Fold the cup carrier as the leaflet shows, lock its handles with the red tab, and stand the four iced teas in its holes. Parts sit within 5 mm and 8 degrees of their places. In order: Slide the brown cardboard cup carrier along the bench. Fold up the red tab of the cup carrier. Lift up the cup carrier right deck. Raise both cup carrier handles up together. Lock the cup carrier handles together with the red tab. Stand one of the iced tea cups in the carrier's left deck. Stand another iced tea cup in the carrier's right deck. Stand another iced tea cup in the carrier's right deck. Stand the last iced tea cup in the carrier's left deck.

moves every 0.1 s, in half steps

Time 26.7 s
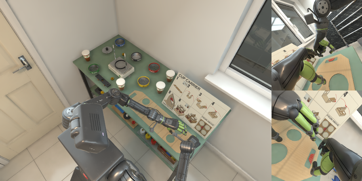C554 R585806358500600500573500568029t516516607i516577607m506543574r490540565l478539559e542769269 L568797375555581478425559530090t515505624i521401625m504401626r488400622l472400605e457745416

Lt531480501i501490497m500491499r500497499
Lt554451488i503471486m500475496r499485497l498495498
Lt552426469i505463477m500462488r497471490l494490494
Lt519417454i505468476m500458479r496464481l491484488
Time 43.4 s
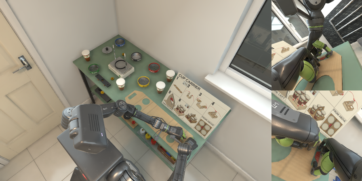C554 R584816358501600501573499568029t516517607i516578607m507544574r490540566l478539560e539772269 L576812367556580476426561530000t521456580i517452625m507456575r490460566l478462560e468752399

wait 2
Li504516493
hold
Rt500502500i500497500
Rt501505499i501495500
hold
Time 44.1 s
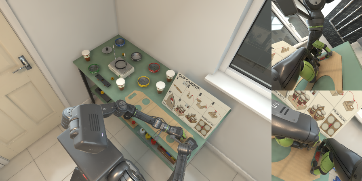C554 R584816358501600501573498568024t517519606i517574607m507544574r490540566l478539560e539772269 L576812367556580476426561530000t521456580i517453624m507456575r490460566l478462560e468751399

Rt501504500i501495500
Ri500495500
Rt500502500i500495500
Ri501495500 Li503515493
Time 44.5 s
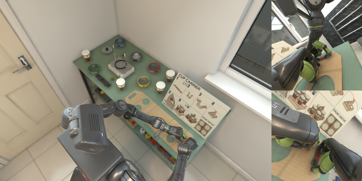C554 R584816358501600501573498568018t517523606i517568607m507544574r490540566l478539560e539772269 L576812367556580476426560530000t521456580i517453624m507456575r490460566l478462560e468751399

Rt500503500i501495500
Rt500503500i500495500
Rt500504500i500495500
Rt500504500i500496500
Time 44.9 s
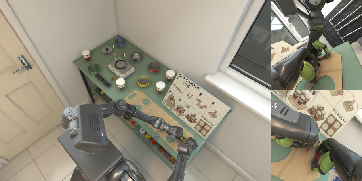C554 R584816358501600501573498568012t517526607i518562607m507544574r490540566l478539560e539772269 L576812367556580476426561530000t521456580i517452625m507456575r490460566l478462560e468751399

R498500500t500499500i501496500 Li503515493
Ri501496501
Ri501496501
R500502500i500495500
Ri500495500
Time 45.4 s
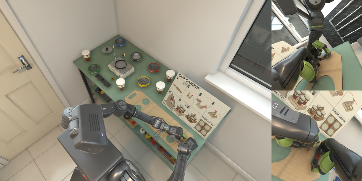C554 R584816358502600501573498568011t517525606i519557608m507544574r490540566l478539560e539771269 L576812367556580476426561530000t521456580i517452625m507456575r490460566l478462560e468751399

R498502500i500495500
Ri501496500
Rt500503499i500499499r500500499 Li504516493
Rt500505499i500498498m500500497r500500497l501501498
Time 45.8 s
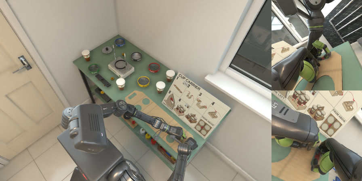C554 R584816358502600501573498568008t517525606i519552607m507544574r490540566l478539560e539772269 L576812367556580476426561530000t521456580i517452625m507456575r490460566l478462560e468752399

Rt500505499
Rt500504499i500498500m500500497r500500497l501501497
R502500502t500503499m500500497r500500497
Rm500500497r500500497l500500498
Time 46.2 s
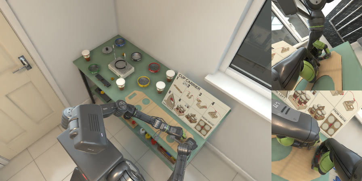C554 R583817358501600501573499568004t518529606i520551606m507544570r490540562l479540556e539772269 L576812367556580477426560530000t521456580i517452625m507456575r490460566l478462560e468751399

Rm500500497r500500497l500500498
Rm500500497r500500497l500500498
Rm500500497r500501498l500501498
Rr500501498l500501498
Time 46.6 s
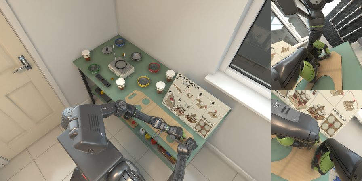C554 R583817358501600501573499568003t518529607i520550606m507544566r490540559l478541554e539772269 L576812367556580477426560530000t521456580i517452625m507456575r490460566l478462560e468751399

Rm500501498
Rr500501499
hold
Rr500502499
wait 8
R502498502t499501499i500501501m500500501
R502494502t498497501i498510502m500500502r500498502l500500502
R502492502t498491501i497520502m499499507r500499503l500499504
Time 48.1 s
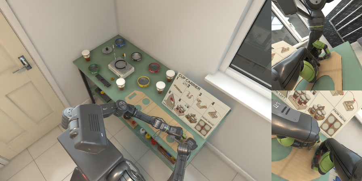C554 R583816358501600501573499568005t518528607i519553607m507545565r490542558l478541553e539772269 L576812367556580477426560530000t521456580i517452624m507456575r490460566l478462560e468751399

R502492502t499490501i497523501m499497507r500498507l501498506
R500494502t498491500i498518500m499499507 Li503515493
R500494500m500500504r500499505
Rl500500501
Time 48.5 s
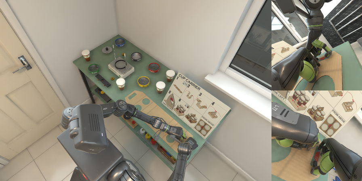C554 R584815358501600501573498568028t516517607i516577608m506543573r490540565l479539559e539771269 L576812367556580476426561530000t521456580i517452624m507456575r490460566l478462560e468751399

Rl500500501
Rt501499500
R500498502500500502500
hold
R500498500
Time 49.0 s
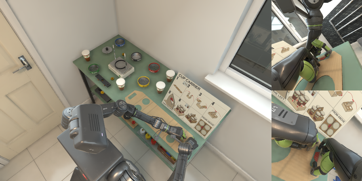C554 R584815358501600501573499568030t516516607i516578608m506543574r490540566l479539560e540771269 L576812367556580476426561530000t521456580i517452624m507456575r490460566l478462560e468751399

hold
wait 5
R500500500
R500504500
R500506502
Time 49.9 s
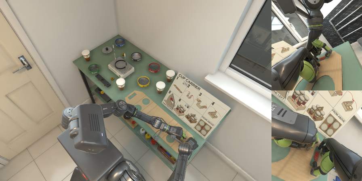C554 R584815358501600501573499568030t516516607i516578608m506543574r490540566l479539560e539771269 L576812367556580476426561530000t521456580i517452625m507456575r490460566l478462560e468751399

R498504502
R498504502
R498504500
R498506500
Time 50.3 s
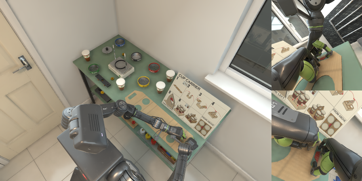C554 R584816358501600501573499568029t516516607i516578608m506543574r490540566l479539560e539771269 L576812367556580477426561530000t521456580i517452625m507456575r490460566l478462560e468751399

R500508500
R500498500 Li503515493
Rt500500499
R500500502
Li503516493
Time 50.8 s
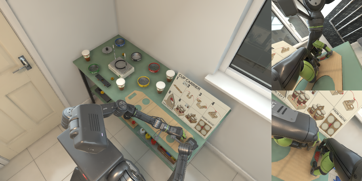C554 R584816358501600501573499568029t516517607i516578608m506543574r490540566l479539560e539771269 L576812367556580476426561530000t521456580i517452624m507456575r490460566l478462560e468751399

Rt499500500
hold
Rt501505500i501495500 Li503515494
hold
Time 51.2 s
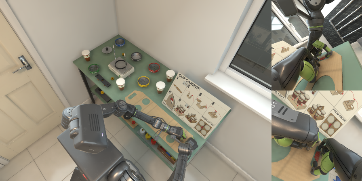C554 R584816358501600501573499568026t516519607i517576608m506543574r490540566l479539560e539771269 L576812367556580476426560530000t521456580i517453624m507456575r490460566l478462560e468751399

R498502500i500495500
Rt500503500i500495500 Li503515493
Ri500495500
R500502500i501495500 Li503514494
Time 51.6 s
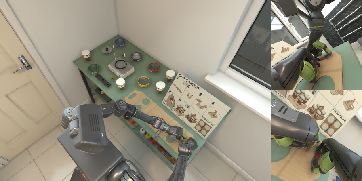C554 R584817358501600501573499568019t517523607i517570608m506543574r490540566l479539560e539771269 L576812367556580477426560530000t521456580i517453624m507456575r490460566l478462560e468751399

Rt500501500i500499500 Li503513494
R498504500t501503500i500501500
Rt500501499i500498499
Rt500503499i500495499m500500497r500501498l500501498
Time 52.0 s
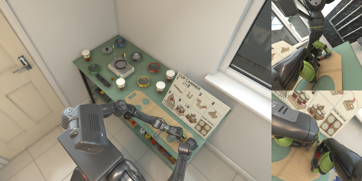C554 R584817358501600501573499568018t517524606i517570607m506543574r490540566l479539560e539771269 L576812367556580477426560530000t521456580i517454624m507456575r490460566l478462560e468751399

Rt500504499i501493498r500500497l501500497
Rm500500497l501500497
Rt500506499i501493498m500500497r500500497l501500497
Rm500500497r500500497
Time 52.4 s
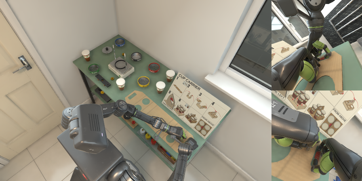C554 R584817358501600501573499568018t517523606i517569607m506543570r490540562l479539556e539771269 L576812367556580477426560530000t521456580i517454624m507456575r490460566l478462560e468751399

Rm500500497l500500498 Li502512495
Rm500500497r500500497l500500498
Li502511495
Ri501493498m500500497r500501497l500501498
Li500511495
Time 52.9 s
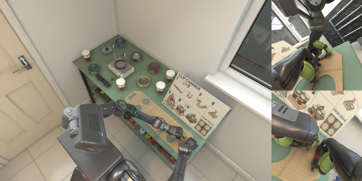C554 R584817358501600501573499568018t516524606i517569607m506543565r491541558l479540553e539771269 L576812367556580477426560530000t521456580i520453624m507456575r490460566l478462560e468751399

Li500511495
Rm500501498r499501499l500501499 Li500512494
L489524504504500503500i501511495
Li502512494
Rm500501499r500501499l500501499
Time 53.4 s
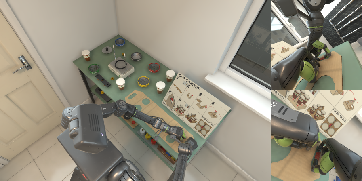C554 R584817358501600501573499568018t516524606i517569607m506544563r490542557l478541552e539771269 L576812367556580477426561530000t521456580i517453624m507456575r490460566l478462560e468751399

Li502511495
L491526504
Li501510495
L489526502i499508496
Li496508496
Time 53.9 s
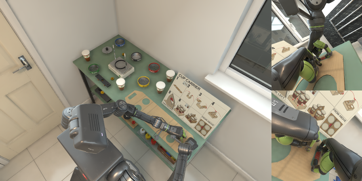C554 R584817358501600501573499568018t516524607i517569607m506545563r490542556l478542551e539771269 L577812368556579477426561530000t521456580i525454624m507456575r490460566l478462560e468751399

R500498500 Li493506497
R500500500 L495526507i499509495
Rt501504498r500501500 L494524509i500508496
hold
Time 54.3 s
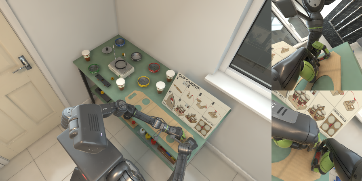C554 R584817358500600501573499568017t517525606i517568608m506545563r490542556l478542551e539772270 L576812366556579476427561530000t521456580i517452624m507456575r490460566l478462560e468752399

R500498498t500505498i501493498 Li499505498
R500496498 Li501509496
R500494498 Li499505498
Ri501493497 Li501510496
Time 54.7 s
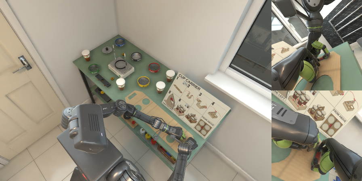C554 R584816358500600501573499568015t518526606i517568608m506545563r490543556l478542551e539771269 L576812366556579476427561530000t521456580i517451624m507456575r490460566l478462560e468752399

R503496496 Li499506498
R503496496 Li499507498
L496522509i500509497
Li501511496
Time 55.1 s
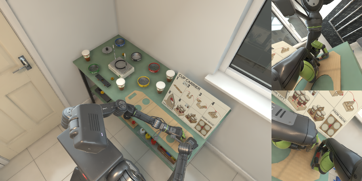C554 R584816359500600501573499568011t517530604i518567607m506545563r490543556l478542551e539771270 L576812366556579476426561530000t521456580i517452625m507456575r490460566l478462560e468752399

hold
hold
R498498500500500500500
hold
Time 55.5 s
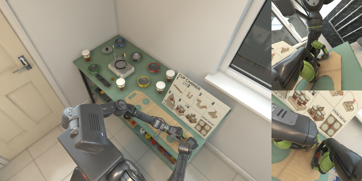C554 R584816359500600501573499569011t517530604i518566607m506545563r490543556l478542551e539771270 L576812366556580476426561530000t521456580i517454624m507456575r490460566l478462560e468751399

Rt501502500i501493498 Li501508497
Rt500503500
Ri500497500
Rt500503500i500497500 Li500507497
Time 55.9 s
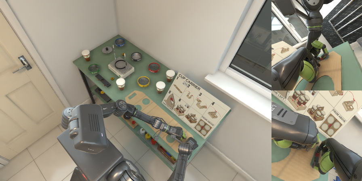C554 R584816358500600501573499568005t517533604i519559605m506545563r490543556l478542551e539771269 L576812366556580477426560530000t521456580i517454624m507456575r490460566l478462560e468751399

Rt501504500i501496500
Rt500503502i500498503m500498512r500497510l501497509
Rt500503502i500498503 Li500506497
Rt500502501i500497502
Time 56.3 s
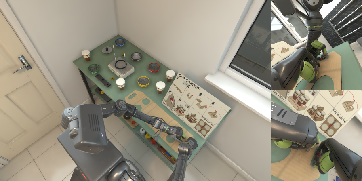C554 R584816358500600501573499568000t518536606i519556608m506543572r490540564l479539558e539771270 L576812366556580477426560530000t521456580i517454624m507456575r490460566l478462560e468751399

Rt500503500i500495500
Rt500503500
R500498502t499489500i498514499 L493520507
R500496502t499479502i497526500 L493516507i500505498
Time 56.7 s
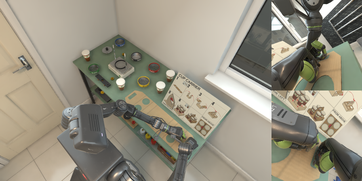C554 R584816358500600501573499568000t518537606i519555608m506543574r490540566l479539560e539771270 L576812366556580477426560530000t521456580i517454624m507456575r490460566l478462560e468751399

R500494500t497481501i497523499 L493512507
Rt499489501 L493506505i499505498
R498494500t499495499 L495502505e493506503
R498492500 L495496503e493506503
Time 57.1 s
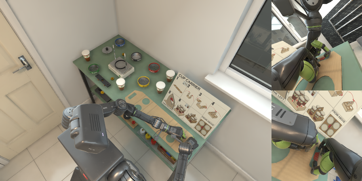C554 R584815358500600501573499569028t516518608i516578607m506543574r490540566l479539560e540771269 L576811367555580477426559531000t521456580i518455624m507456575r490460566l478462560e467752400

L494492501i499504498e495502505
R498494498t500499500 L494490499e497500506
L496486499i500503498e497498506
R496494497498500500500 L498486500i499500500e499498504
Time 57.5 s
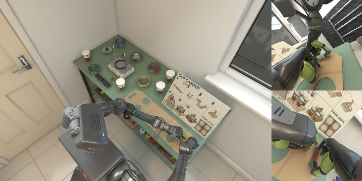C554 R584814358500600501573499569029t515516607i516578607m506543574r490540566l479539560e540771269 L575810367555581478425559531000t521457580i518457623m507456575r490460566l478462560e466752402

L496490499i499498501e500496502
R498494500 L494494501i500498501e500498502
L495494503i500498501e500498502
R498496500 L495498503i500498501
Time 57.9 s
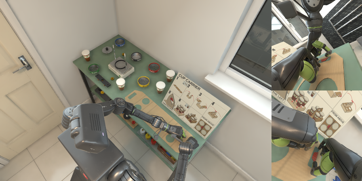C554 R584814358500600500573500569029t515516607i516578607m506543574r490540566l479539560e540770269 L575809367555581478425559531000t521456580i518454624m507456575r490460566l478462560e465752403

R498494500 L496496501i499498501
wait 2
R498498500
hold
R498500500
